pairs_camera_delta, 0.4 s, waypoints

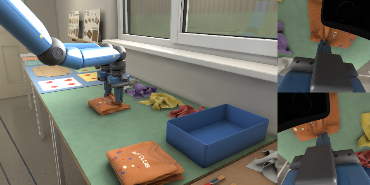R -96 36 1074, -1 95 33, 84 -17 51, 5. L -162 2 1173, 1 95 30, -84 17 -51, 5. Base. Camera 1209, 0 -95 -32

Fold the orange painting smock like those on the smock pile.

R: position x=-1 y=+0 z=-1 rotation rx=+0.0 ry=+0.0 rz=-0.1 grip=-1 | L: position x=-1 y=+1 z=+0 rotation rx=+0.1 ry=+0.0 rz=+0.0 grip=+1 | base forward=+0 left=+0 turn_left=+0.0
